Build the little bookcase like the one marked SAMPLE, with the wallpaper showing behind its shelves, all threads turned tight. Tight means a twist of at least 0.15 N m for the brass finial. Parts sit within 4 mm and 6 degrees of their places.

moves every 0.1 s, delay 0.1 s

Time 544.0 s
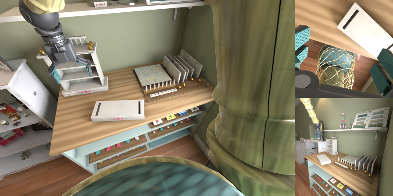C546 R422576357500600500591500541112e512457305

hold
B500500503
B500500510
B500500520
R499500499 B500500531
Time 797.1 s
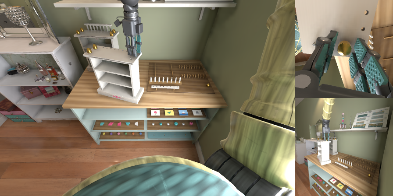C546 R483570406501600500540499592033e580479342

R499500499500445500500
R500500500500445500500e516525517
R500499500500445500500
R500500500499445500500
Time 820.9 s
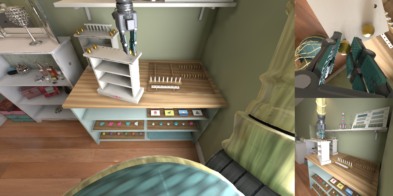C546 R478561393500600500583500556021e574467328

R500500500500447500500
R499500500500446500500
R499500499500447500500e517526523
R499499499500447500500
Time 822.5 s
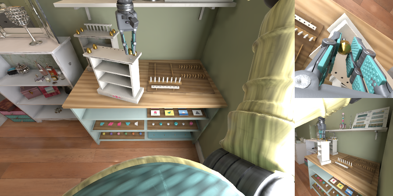C546 R478561393500600500403500476021e594502357

hold
R501506500500500499500
R500513500
R500514500
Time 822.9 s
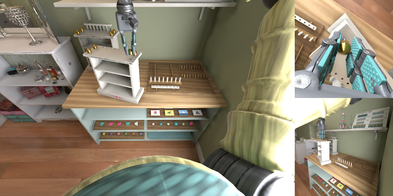C546 R479563393501600500403501476021e594503358

R500511499
R500509499
R499508499500503500500
R500505500500522500500e498496498
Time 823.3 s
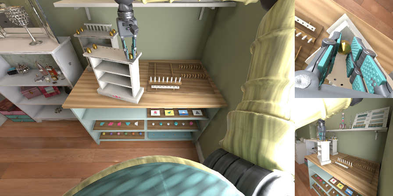C546 R479568393500600500403500477021e594504359

R501502500500543499500e496487493
R500501500500553499500
R500501500500554500500
R500501500500554500500e493480487
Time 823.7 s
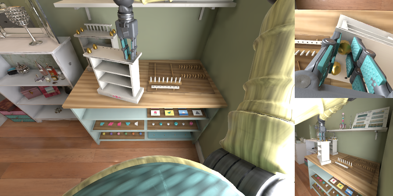C546 R478568393500600500407501538021e592500356

R500502500500554499500
R500502500500554499500e491479486
R500502500501554499500
R500502500500553500500
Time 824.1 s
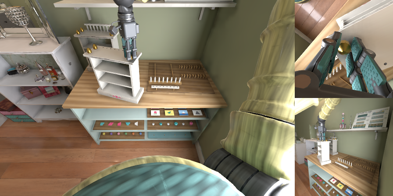C546 R479568393500600500463501593021e589491350

R500502500500554500500e486477482
R500502500500554499500
R500502500500554499500e481475480
R500502500500554499500
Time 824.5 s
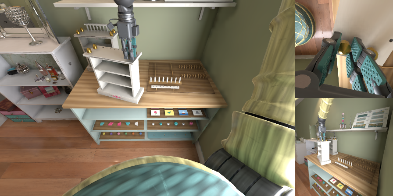C546 R478568393500600499542501591021e583480342

R500502500500554499500e476474476
R500502500500554499500
R500503500500554499500e470475474
R500503500501553499500
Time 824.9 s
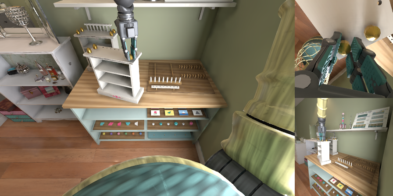C546 R478568393500600499595500532021e573469332

R500503500500553499500e464477472
R500503500500554499500e462480473
R500503500500555499500
R500503500500554499500e457483471
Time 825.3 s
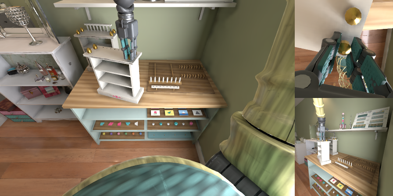C546 R478568393500600499589500454021e559459320

R501503500500553498500
R501504500500553499500e453489472
R501504500501551499500e455493474
R501504500500537499500e466496482
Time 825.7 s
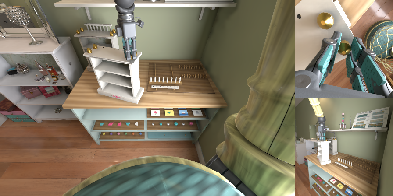C546 R479568393500600500528500404021e541453308

R501503500500521499500e479499490
R501503500500509499500
hold
hold
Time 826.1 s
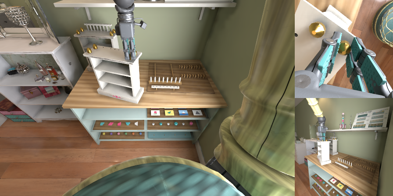C546 R479568393500600500500500400021e531452302

R501503500500493500512
R501503500500484500500
R501503500500469500500
R499500499500455500500e539506524
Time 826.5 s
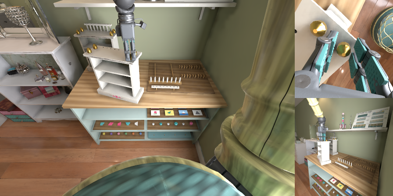C546 R479569393501600500517500401033e533452304

R499499499500448500500
R500500500499447500500
R499500500499448500500e542516530
R499499500500448500500
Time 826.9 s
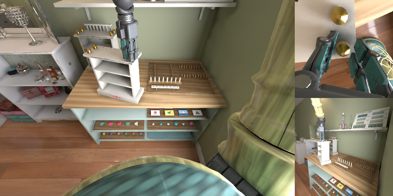C546 R479569393501600499581499441033e550456314

R500500500500448501500
R500500500499448501500e536523529
R500500500499448500500
R500500500500448500500e530525528
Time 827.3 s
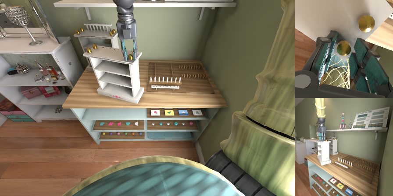C546 R479569393501600500599499516033e567464327

R499499499500448500500
R500499500499448500500e524526526
R500500500499448500500
R500501500500448500500e520526522
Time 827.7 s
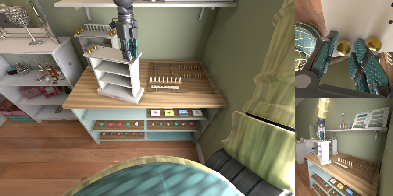C546 R479569393501600500558500581033e579475338

R500500499500448500500
R499500500499448500500
R499500500499448500500e513525519
R499500500500448500500
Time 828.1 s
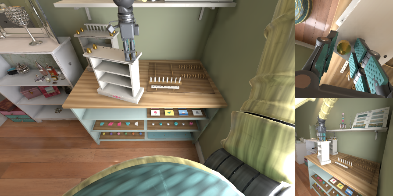C546 R479569393501600500483501599033e586485347

R500500500500448500500e511524516
R500500499499447500500
R500501499499447500500
R500500500500448500500e507520513
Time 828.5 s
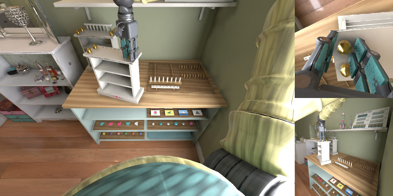C546 R479569393501600499418501557033e591496354

R499499500500448500500
R499500500499451500484
R500501499499471500500
R500500499500495500500e502504502
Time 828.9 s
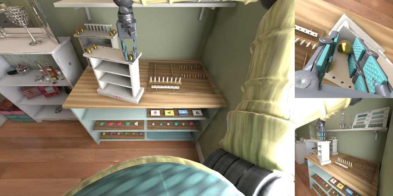C546 R479569393501600499401501488022e593504358

R500500499501522500500e499495497
R500500500500543500500
R500500500500553500495
R500500500500556500500e494480487
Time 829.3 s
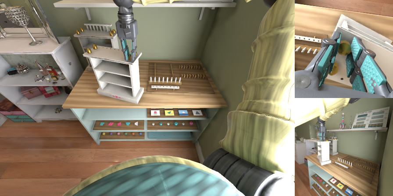C546 R478569393500600499404501527021e593502358

R500500500501557499500
R500500500501556499500e491477485
R500500499501555500500
R500501500500555500500e488476483
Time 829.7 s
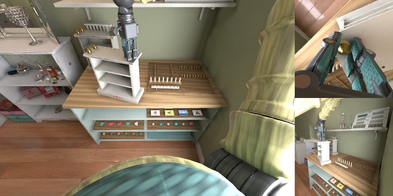C546 R479569393501600500456501590021e590492352

R500501500500556500500
R500501500500556499500e484475481
R500501500500555499500
R500501500500555499500e479474478
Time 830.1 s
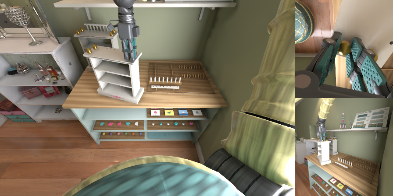C546 R479569393500600499538501593021e584482344

R500501500501555499500
R500501500501555499500e474474475
R500501500500555499500
R500501500500556499500e467475473
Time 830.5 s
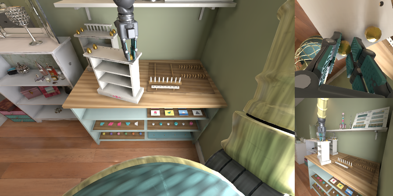C546 R479569393500600500594500535021e575470333

R500502500500556499500
R500502500500556499500e461477471
R500502500500555499500
R500502500500555499500e457482470
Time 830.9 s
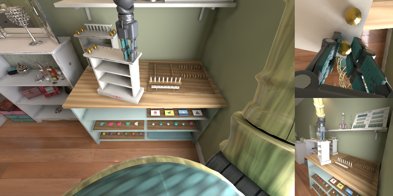C546 R479569393500600499588500453021e560460321

R500502500500555498500
R501502500500555498500e452489471
R501503500501555499500
R501503500501555499500e450495472
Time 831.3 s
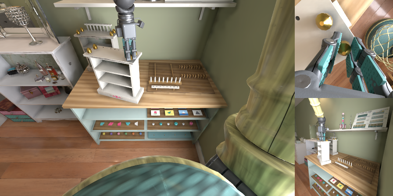C546 R479569393500600499525499403021e541453308

R501503500500556499500
R501503500500553499500e449501475
R501503499500539498500
R501503499500523498500
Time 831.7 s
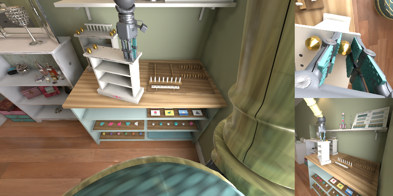C546 R479569393500600500449499414021e521452297

R501503499500510499500
Re499500500
hold
hold
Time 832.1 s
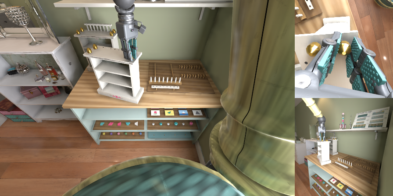C546 R479569393500600500437500423021e514453294

R501503499500492499512
R501503499500483499500
R501503499500468500500
R499500500499453500500e544498522
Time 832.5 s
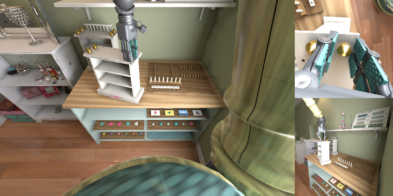C546 R479569393501600500446500416032e517452295

R499499500499447500500
R500500500499446501500
R499500499499446501500e549506528
R499499499500447500500
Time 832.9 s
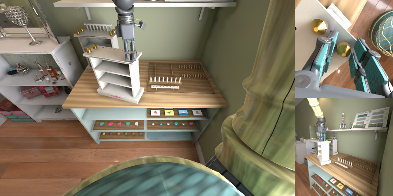C546 R479569393501600499528499404033e536453305

R500499500500447500500e545513529
R499500500499446501500
R500500501499446501500
R500500500500447500500e537520529
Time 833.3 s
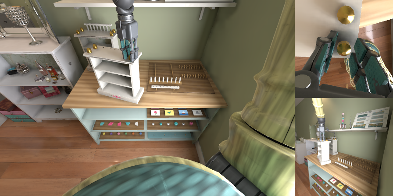C546 R479569393501600500589499454033e555458318

R499499499500447500500
R500499500499447500500e533524529
R500500500499447500500
R500501500499447500500e527526527
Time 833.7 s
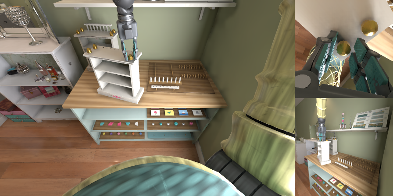C546 R479569393501600500595499532033e571467330

R499500499499447500500
R500500500500447500500e522527523
R500500500500447500500
R500500500499447500500
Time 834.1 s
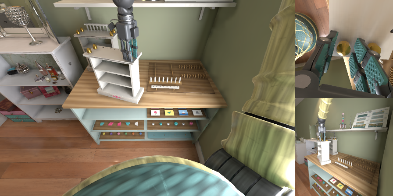C546 R479569393501600500542499591033e581478341

R499499499499446500500e516526520
R499500499499447500500
R500500500500447500500
R500500500500446500500e511523516
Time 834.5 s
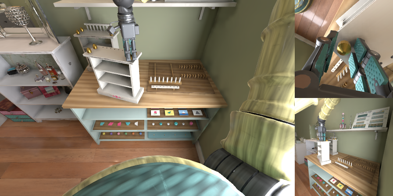C546 R479569393501600500464501593033e588489349

R499500499499446500500
R500501500499447500500
R500500500500447500500e507522513
R499499499500450500484
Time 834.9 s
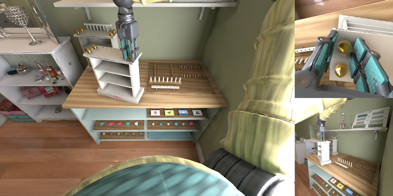C546 R479569393501600500408501538033e592498355

R499500500499470500500
R500500500499495500500
R500500499500522500500
R500500500501542500500e496486492
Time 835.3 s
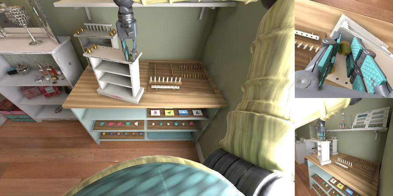C546 R479569393501600499400501509021e593503358

R500500500500553500495
R500500500500556500500
R500500500501556500500e492478485
R500500500501556499500
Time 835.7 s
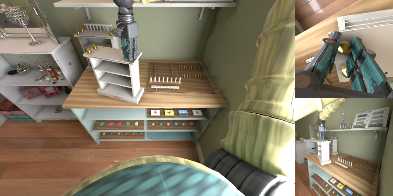C546 R478569393500600499435501576021e591496354

R500501500500556499500e488476484
R500501500500555500500
R500501500501555500500e486475481
R500501500501555499500
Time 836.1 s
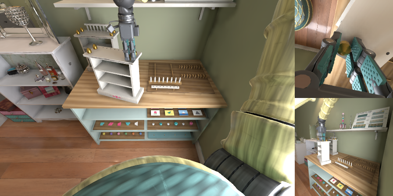C546 R479569393500600499513501599021e586486347

R500501500500556499500e480473478
R500501500500556499500
R500501500500555499500e475474476
R500501500501555499500
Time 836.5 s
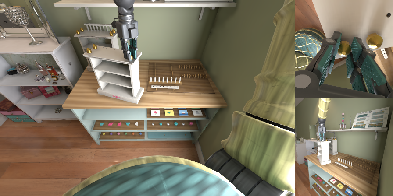C546 R479569393500600499583501556021e578474337

R500501500501555499500e469474473
R500502500500555499500
R500502500500555499500e463477472
R500502500500556498500
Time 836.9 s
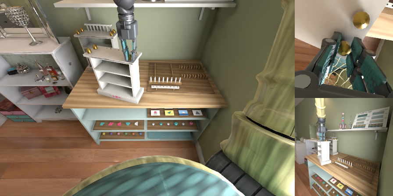C546 R479569393500600499597500477021e566464326

R500502500500556498500e456481470
R500502500500555499500
R500502500501555499500e454487471
R500502500501555498500
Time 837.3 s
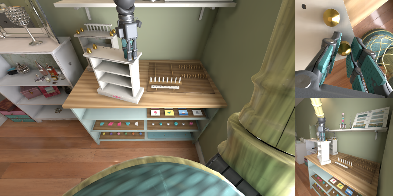C546 R479569393500600499557499418021e549455313

R500503500500555498500
R500503500500555499500e449497473
R500503500501555499500
R500503500501553499500e449503475
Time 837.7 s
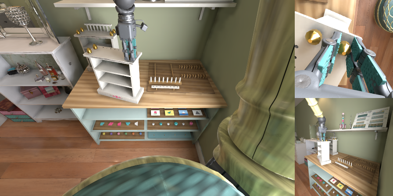C546 R479569393500600499467499406021e528452301

R500503500500540498500
R500503500500522499500
R501503500500509499500
R501503500500503499500
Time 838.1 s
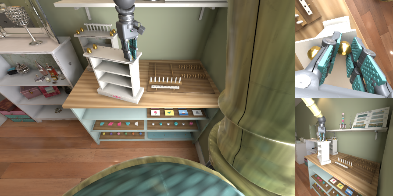C546 R479569393500600500426500433021e512453293

hold
hold
R500503500500492499512
R500503500500483500500e516498508
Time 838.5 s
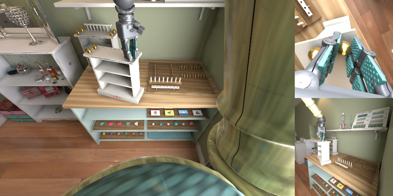C546 R479569393500600500425500434021e511453293

R500503500500467500500
R500500499500452500500e544496521
R499499499500445500500
R500499500499445500500e551502528
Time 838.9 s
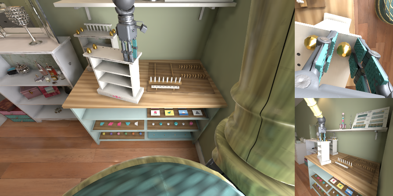C546 R479569393501600500472500404033e523452298

R500500500499446500500
R499499500499445501500
R499499499499445501500e547512530
R500500500500445500500e546515532
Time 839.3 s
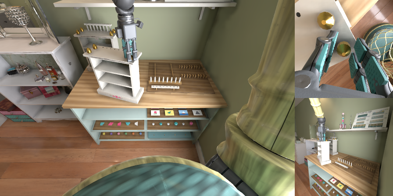C546 R479569393501600500552499415033e544454310

R500500500500446500500
R500500500499446500500e539520530
R499500499499445500500
R500500500499445501500e535525529
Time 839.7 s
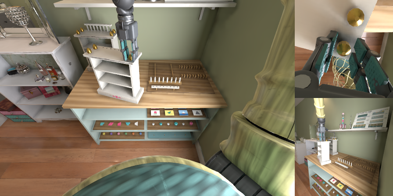C546 R479570393501600500598499481033e562461323

R500500500499446500500e533526529
R500499500500445500500
R499499500500446500500e525526525
R499500499499445500500
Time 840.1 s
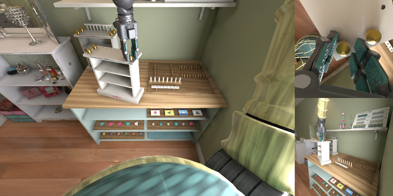C546 R479570393501600500581499559033e576472335

R500501500499445500500
R500500500499445500500e518527522
R500499499500445500500
R500500500500446500500e514526519
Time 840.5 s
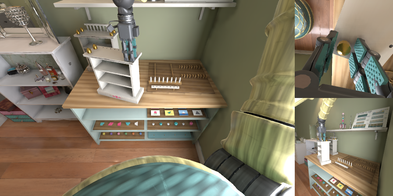C546 R479569393501600500511500599033e585484345

R499500500499446500500
R499500500499445500500
R500500500500445500500e509523515
R500500499500445500500
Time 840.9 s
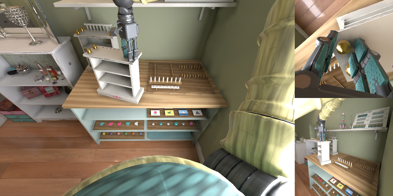C546 R479569393501600500434501575033e590494353

R500500500499445500500
R499500500499449500484e505520512
R499500499500469500500
R500500499500494500500
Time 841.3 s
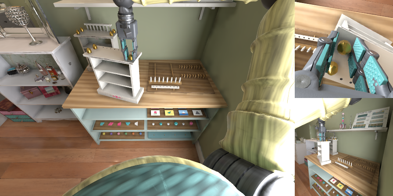C546 R479569393501600500400501509022e593503358

R500500500500522500500
R500500500500543500500e496485491
R500500500500553500495
R500500500501556500500e493479487
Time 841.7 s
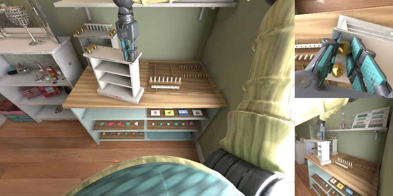C546 R479569393501600499411501546021e592501357

R500500500501556499500
R500500500500556499500
R500501500500555500500e490477484
R500501500501555500500
